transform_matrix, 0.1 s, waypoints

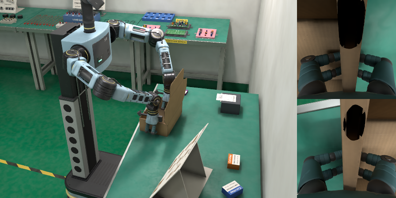R 468 -152 4, 0 -2 -100, 2 100 -2, 6, tips 19 -8 107, 19 14 107, -19 13 106, -19 -8 106. L 479 95 2, 0 2 -100, 5 100 2, 4, tips 19 11 106, 19 -9 105, -19 -9 106, -19 11 105. Base. Camera 1016 -1606 1193, -31 79 -53, 94 35 -2
right matrix: -1.000 0.023 0.002 0.468 0.023 1.000 -0.016 -0.152 -0.003 -0.016 -1.000 0.004; gripper: 0.006; thumb: 0.019 -0.008 0.107; index: 0.019 0.014 0.107; middle: -0.019 0.013 0.106; ring: -0.019 -0.008 0.106
left matrix: -0.999 0.055 0.001 0.479 0.055 0.998 0.016 0.095 -0.001 0.016 -1.000 0.002; gripper: 0.004; thumb: 0.019 0.011 0.106; index: 0.019 -0.009 0.105; middle: -0.019 -0.009 0.106; ring: -0.019 0.011 0.105
base: 0.000 0.000 0.000

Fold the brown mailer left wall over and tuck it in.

right matrix: -1.000 0.026 -0.005 0.469 0.026 0.999 -0.024 -0.152 0.004 -0.024 -1.000 0.001; gripper: 0.000; thumb: 0.019 -0.005 0.105; index: 0.019 0.012 0.106; middle: -0.019 0.011 0.105; ring: -0.019 -0.005 0.105
left matrix: -0.999 0.054 0.000 0.478 0.054 0.998 0.017 0.096 0.001 0.017 -1.000 -0.015; gripper: 0.000; thumb: 0.019 0.008 0.106; index: 0.019 -0.004 0.104; middle: -0.019 -0.005 0.105; ring: -0.019 0.006 0.104
